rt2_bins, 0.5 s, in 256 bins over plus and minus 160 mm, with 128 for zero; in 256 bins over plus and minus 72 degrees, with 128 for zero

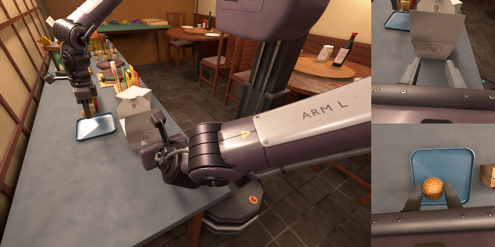R 616 -240 854, 13 -2 -99, 0 -100 2, 38. L 453 83 896, 0 -88 -47, -100 0 0, 46. Base. Camera 544 431 1237, -39 -69 -61, -88 48 2

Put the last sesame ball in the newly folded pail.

0 90 207 152 126 133 128 172 128 128 128 128 128 128 148 128 128 128
